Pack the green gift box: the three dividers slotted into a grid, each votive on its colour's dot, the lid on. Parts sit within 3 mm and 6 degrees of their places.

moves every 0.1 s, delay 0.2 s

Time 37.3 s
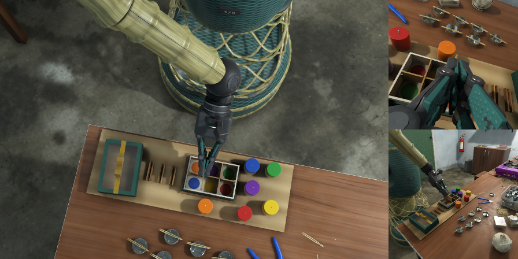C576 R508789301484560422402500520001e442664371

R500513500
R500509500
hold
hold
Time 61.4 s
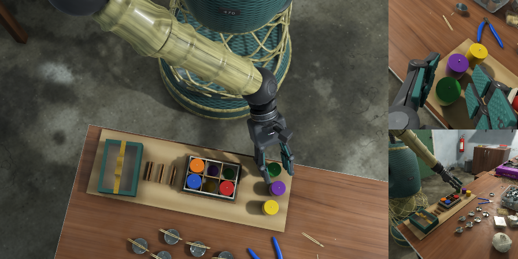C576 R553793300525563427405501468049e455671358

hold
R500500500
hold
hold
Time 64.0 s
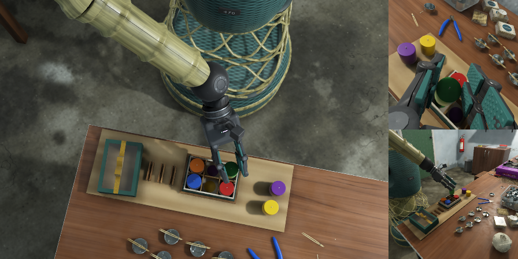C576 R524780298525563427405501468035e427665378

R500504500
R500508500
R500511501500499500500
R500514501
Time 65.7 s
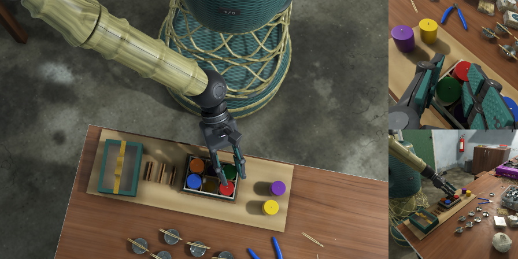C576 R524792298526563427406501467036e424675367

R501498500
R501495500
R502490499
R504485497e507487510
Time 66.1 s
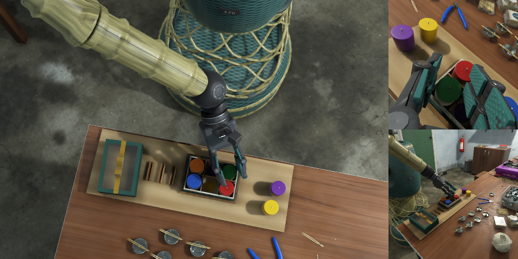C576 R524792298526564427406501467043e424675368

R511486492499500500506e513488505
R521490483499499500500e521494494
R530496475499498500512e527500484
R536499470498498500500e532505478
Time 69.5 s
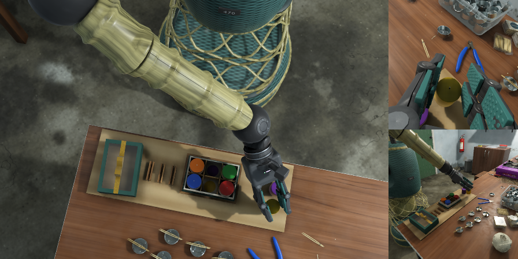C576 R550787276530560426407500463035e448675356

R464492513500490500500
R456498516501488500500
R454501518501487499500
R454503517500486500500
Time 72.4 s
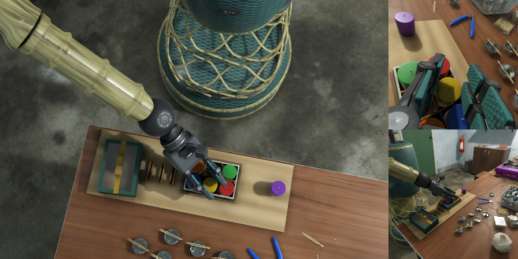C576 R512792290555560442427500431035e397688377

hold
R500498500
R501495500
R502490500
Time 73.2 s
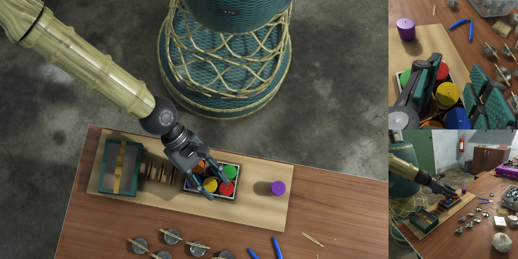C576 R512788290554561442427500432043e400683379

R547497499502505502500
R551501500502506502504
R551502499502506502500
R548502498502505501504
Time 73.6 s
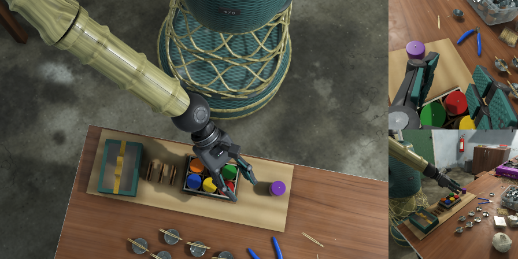C576 R531785290549563440422500437054e417675372

R543502499501504501500
R532501500501503501500
R519501500501502500500
R509500500500501500500
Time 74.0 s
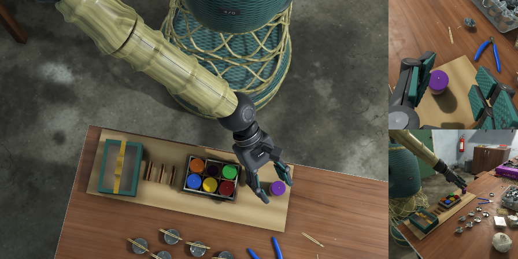C576 R549786289543566438418500443060e441670364

hold
hold
hold
R501503499500500500489
R502506497
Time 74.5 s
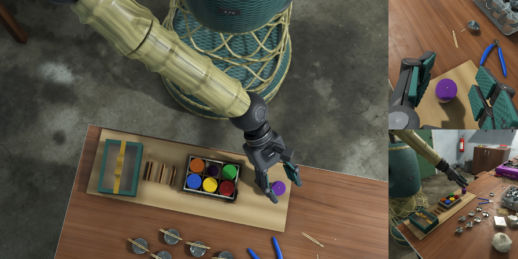C576 R554786289541567438417500444060e448669362

R503511497
R502514498
R501512499500500499500
R501507500
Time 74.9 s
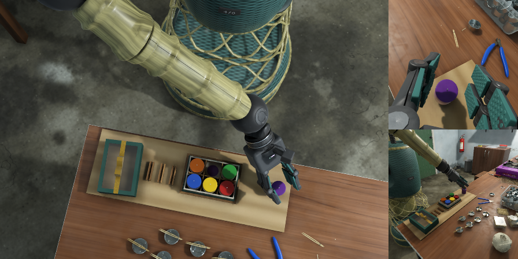C576 R555789288541567438417500445049e448671359

hold
hold
R500500500
R500500500500500500484
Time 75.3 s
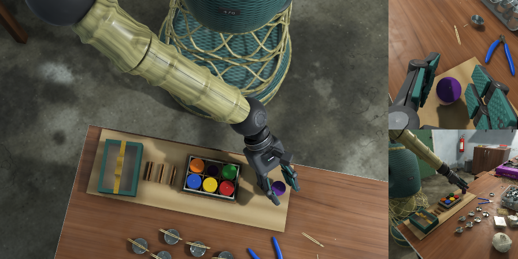C576 R555793288542566438417501445049e447676356

R500500500
hold
hold
hold
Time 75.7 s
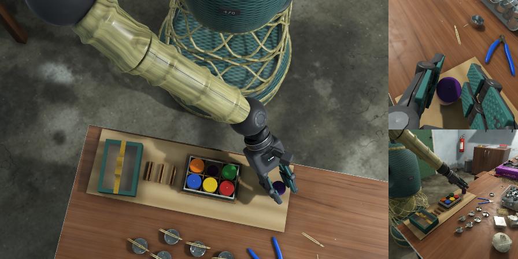C576 R555793288542566438417501445035e447676356

R500500500500500500496
hold
hold
R500493500e506491507
R500484500e507483514
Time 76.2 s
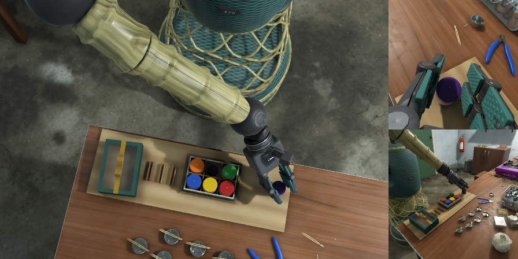C576 R555793288542566438417501445035e446676356

R499475501
R496470502
R485475504
R473484508
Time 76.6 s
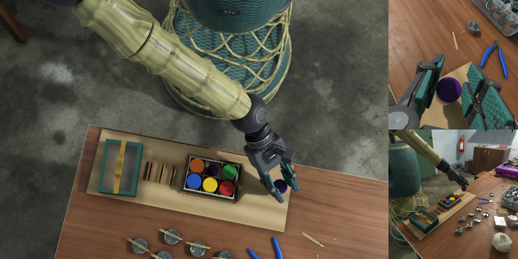C576 R555787288542566438417501445035e448670361

R460493511
R453498514e458499523
R450500515e455501525
R451501515e457502526
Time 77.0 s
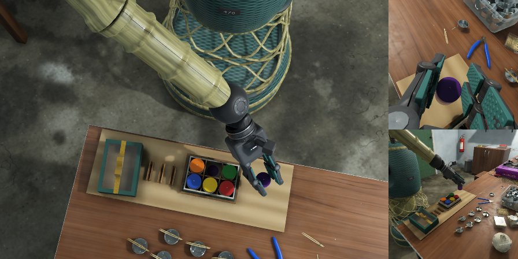C576 R541779292542566438417501445035e439663372

R455503514e461503525
R461503512e467503523
R473502508e479502517
R486502504e491500509
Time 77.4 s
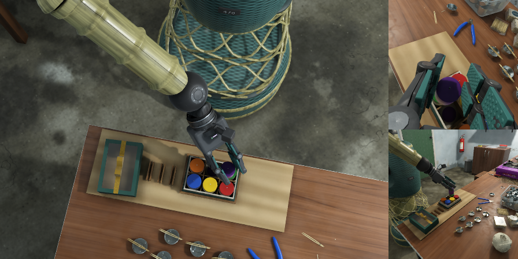C576 R520780299542566438417501444035e419665383

R496501501e498499504
Re501499501
hold
hold
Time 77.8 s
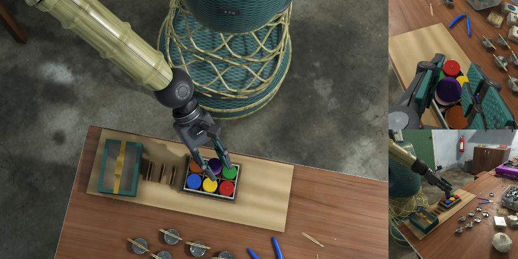C576 R514780300542566438417500445035e413666388

R500502500
R499504500
R499507499
R500511500
R500514500
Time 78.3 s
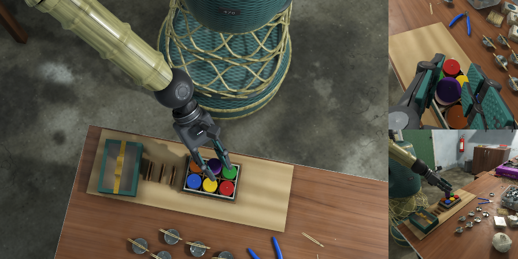C576 R514781300542566438417500445035e412667387

R500515500
R500515500
R500515500
R500511500
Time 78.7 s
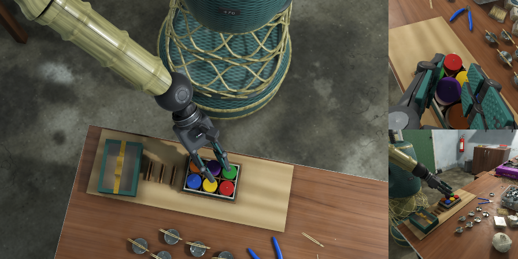C576 R514787300542566438417500445035e409673382

R500507500
R501503501
hold
hold
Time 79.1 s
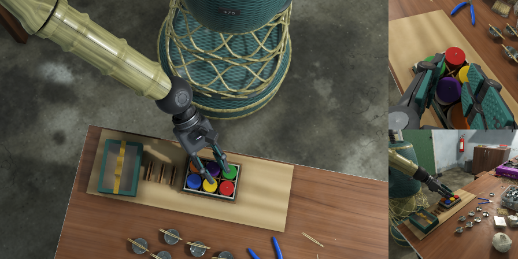C576 R514792300542566438417501445035e406678378

R501501500500500500510
R501501500500500500508
hold
hold
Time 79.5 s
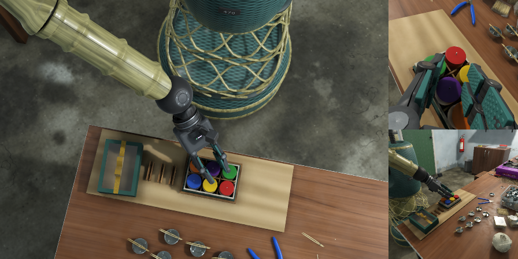C576 R514792300542566438417500445041e406678378

R500498500
R500495500
R500490500
R495483501500501500500e506482517
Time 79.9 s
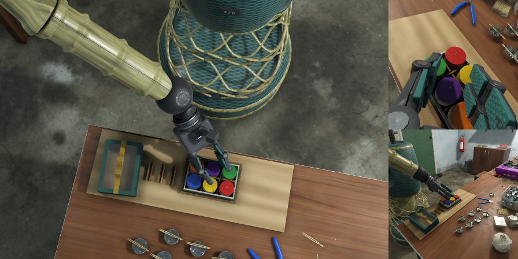C576 R514792300542566438417500445043e406678378

R488479501500504500500e504479524
R475482502499509499500e494485527
R463488503499513499503e484494527
R454494503499516500500e478501526
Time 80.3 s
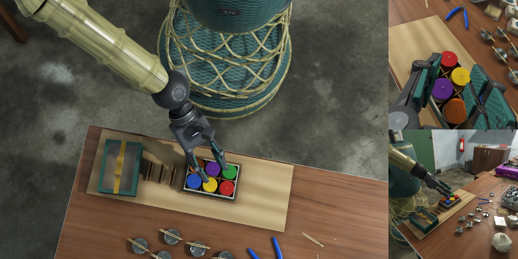C576 R510784300539566436414501448043e408672385

R450498503498517500500e476505524
R450501503498518500500e477506523
R449501503498518500500e479507522
R449500503498518500500
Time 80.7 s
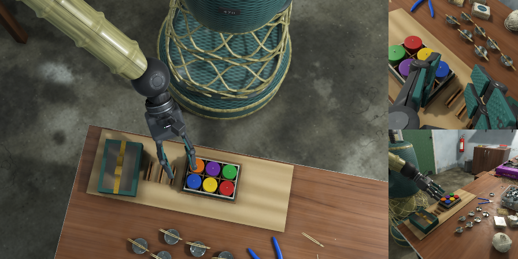C576 R490782302524563426405501470046e399672397

R450500503498518501500
R451501504499518501500
R455500503499516501500
R468500502499512501500
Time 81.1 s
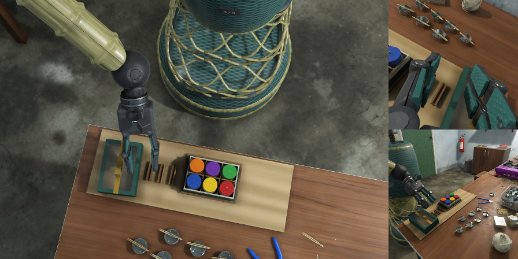C576 R467782303504561421400501496046e389675407

R480501501499508501500
R490500500
R497500500500502500500
hold
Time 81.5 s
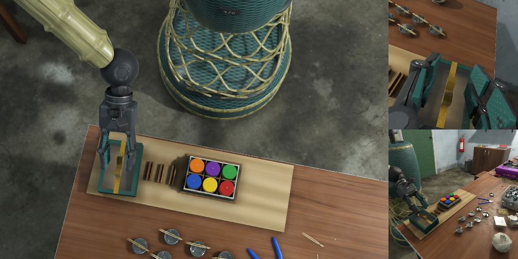C576 R454782304491560420401501511046e384678412

hold
R500503497500500501488
R499507495e503502491
R499514494e500506487
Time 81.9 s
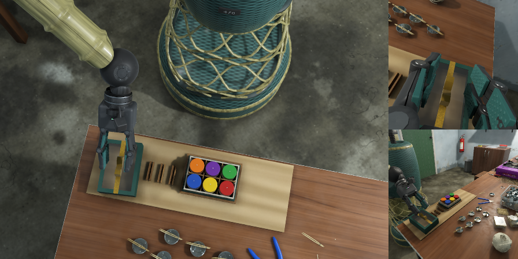C576 R454782304490560421401500512046e384678412

R500517495
R500514497
R500508499
R500503501
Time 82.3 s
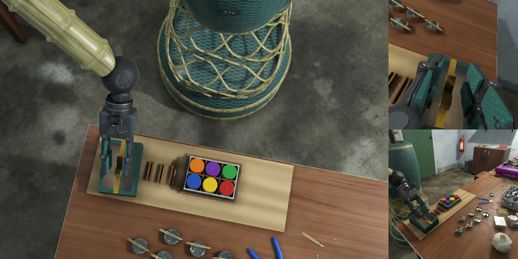C576 R454789302490560421401500512034e384680407

hold
R501500500
R501500500500500500477
hold
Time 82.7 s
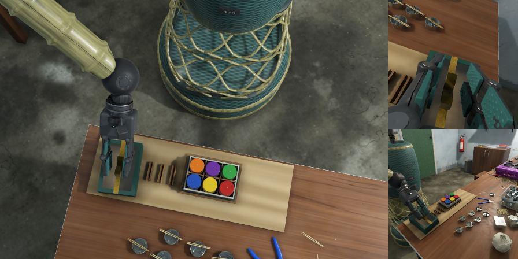C576 R454790302490560421401500512034e384682405

hold
hold
hold
hold
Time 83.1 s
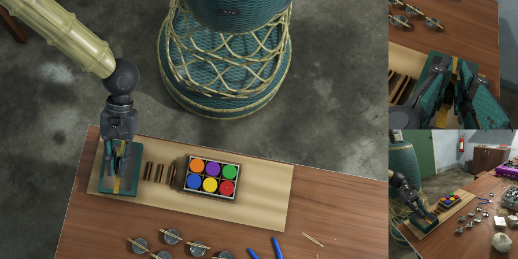C576 R454790302490560421401500512014e384682405

R500493500
R500484500
R502474500
R504470500500498500500
R509474499500494500500
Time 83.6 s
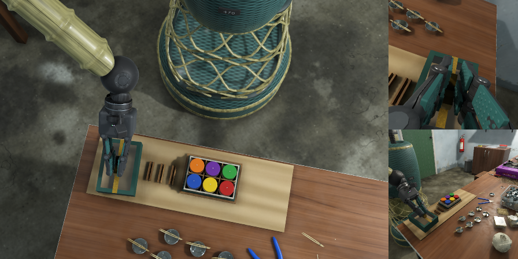C576 R454785302490560421401500512014e384680407

R514482498500490500500
R519491498500486500500
R523497498500483500500
R524499498500481500500e497503501
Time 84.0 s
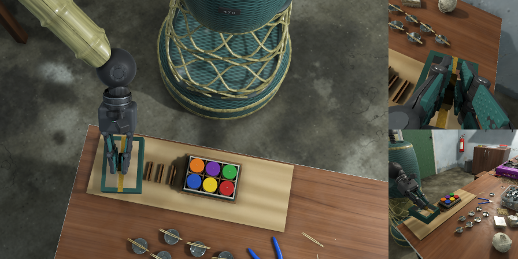C576 R458776301499560420400500501014e387674415

R525500497500481499500e498502499
R525500498500481499500
R524500498500481500500
R524500498500481500500
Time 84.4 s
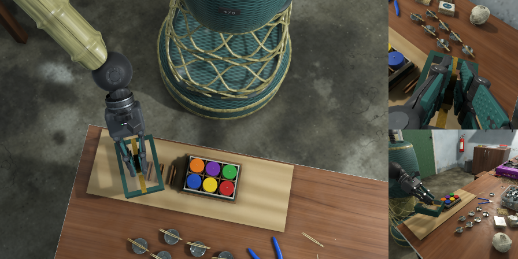C576 R469775300521560423404500474014e386675416

R525500498500482500500
R525500497500482499500
R525501498500481499500
R524500498500481500500
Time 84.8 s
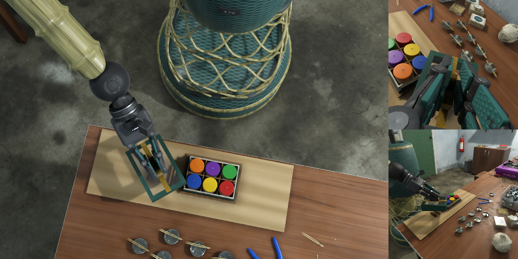C576 R480775299541560432414500448014e388674413

R525500498500481500500
R525500498500482499500
R524501497500482499497
R523500498500482500500
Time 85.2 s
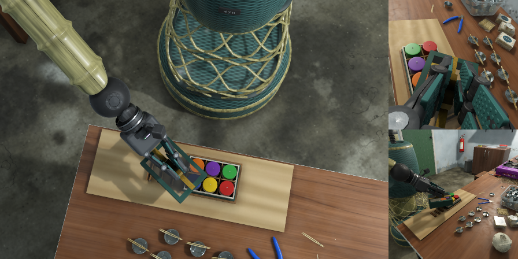C576 R491775298559560446433500426014e393672406

R525500498500481500500
R525500498500482500500
R523501497500482500500e511507475
R522501498500483499500e509508476
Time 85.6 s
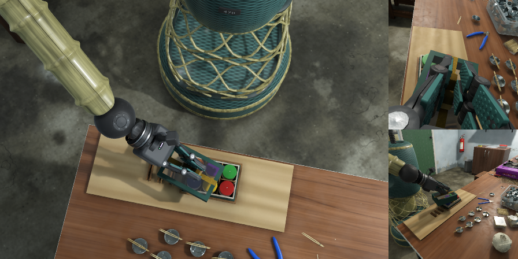C576 R500775297570560462453500412014e399671397

R518501498500486499500e510506479
R513501499500491500500
R507500500500495500500
R502500500
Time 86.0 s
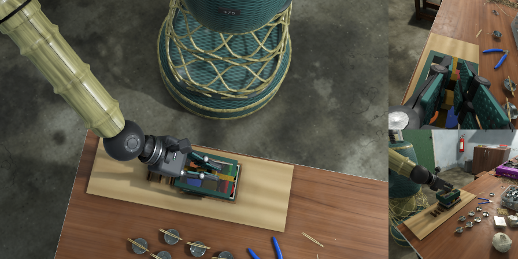C576 R510776296578560482477500403013e405673386

hold
hold
R501499500
hold
hold
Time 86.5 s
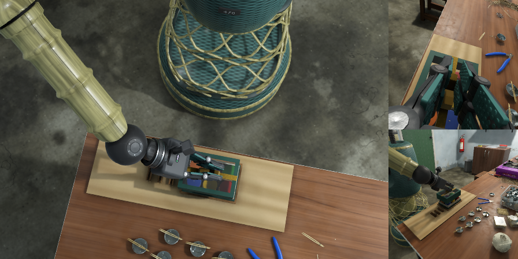C576 R511776296578560484480500402013e406674384

R503502500499500500500
R506505500
R506510500
R504515500
R502518500
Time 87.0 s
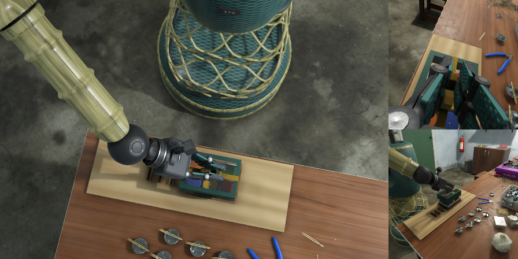C576 R512777296578560484480499402013e406675383

R500517500
R500513500
R500509500
hold
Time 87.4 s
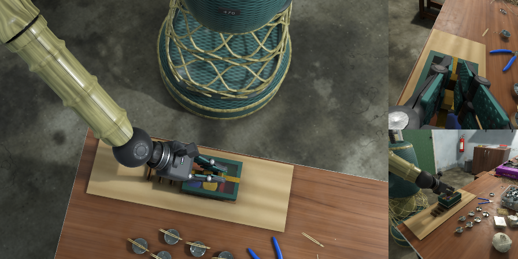C576 R513784296578560484480500402013e405679379

hold
R500502500500500501500
hold
R500502500500500500520
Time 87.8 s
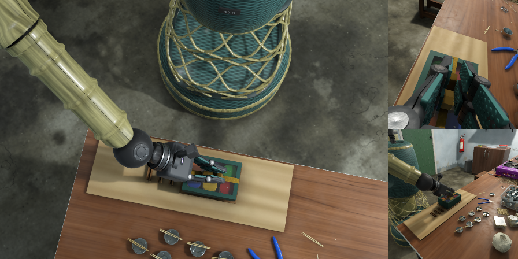C576 R513786296578560484480499402014e404681378

hold
hold
hold
R501498501
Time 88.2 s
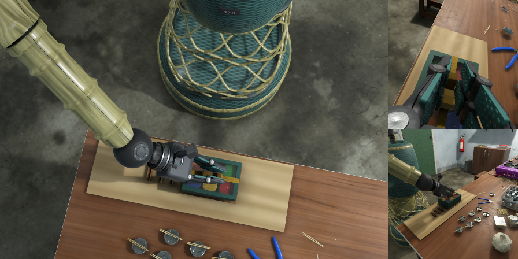C576 R513787296578560484480499402025e404681377

R500493500
R498486500500500500506
R493475502
R487465503500500501516
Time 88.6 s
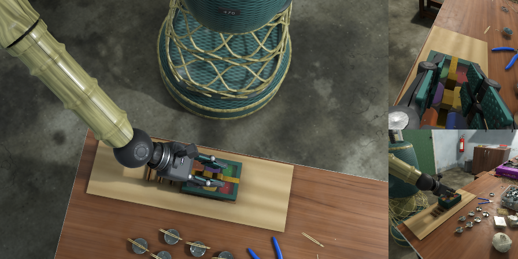C576 R513786296578560484480499402034e404680378

R480460504
R475461505500500500522
R473465505
R475471504500500500522e492490528
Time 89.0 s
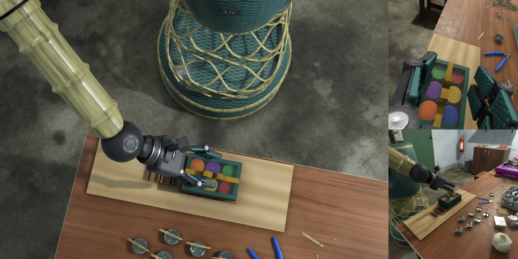C576 R507772297578561484480499402056e405671389

R484481503e494495518
R491489502e498497510
Re500498504
R499499500
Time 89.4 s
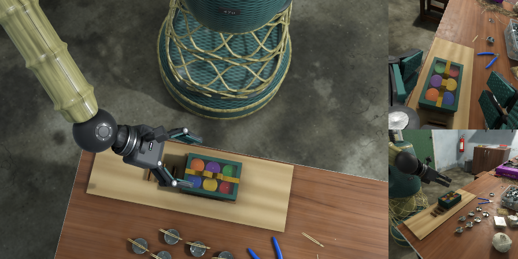C576 R497759299578560483480499402090e403666401

hold
hold
R501500500
hold
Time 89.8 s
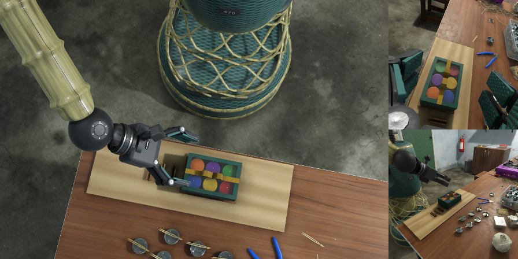C576 R496758299578561483480499402090e403665402

hold
hold
hold
hold
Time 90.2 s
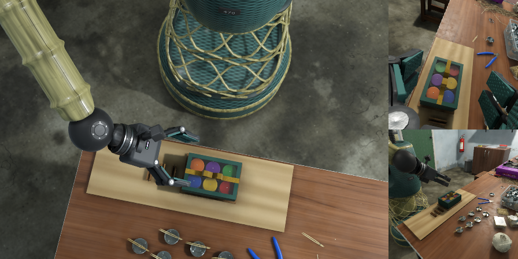C576 R496758299578561483480499402090e403665402

hold
hold
hold
hold
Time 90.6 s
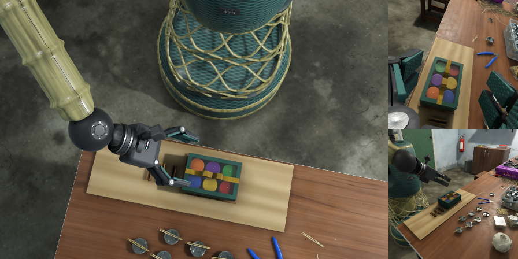C576 R496758299578561483480499402090e403665402

done
